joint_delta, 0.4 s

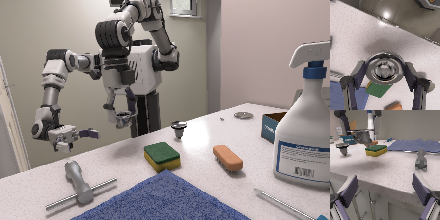R joints 100 -15 65 120 -73 30, 703 101 29, 31 95 -1, 95 -31 0, 96. L joints 127 -2 65 1 -62 70, 682 229 106, -1 1 -100, -93 37 1, 70. Torso joints 641. Camera 1187 478 262, -94 -23 -26, -22 97 -6

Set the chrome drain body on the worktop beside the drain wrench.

R501500501500500500500 L390441342527458548489
